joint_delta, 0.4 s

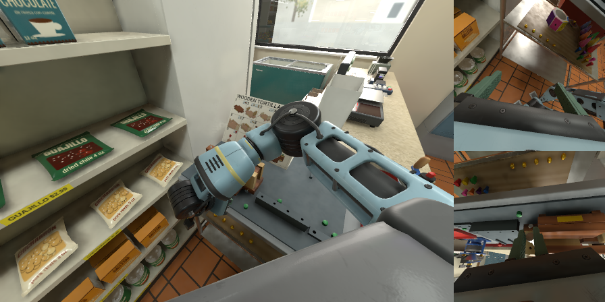R joints 107 5 -118 103 -106 102 -31, 411 -106 931, 28 -59 -75, 78 60 -18, 16. L joints 13 74 -76 129 -45 -23 -88, 188 209 778, 47 -57 -67, -63 -75 20, 110. Torso joints 489. Base. Head -17 41. Camera 131 -24 1421, 72 -21 -66, -28 -96 0

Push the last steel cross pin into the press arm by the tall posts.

R507525494539496502514484 B500500500
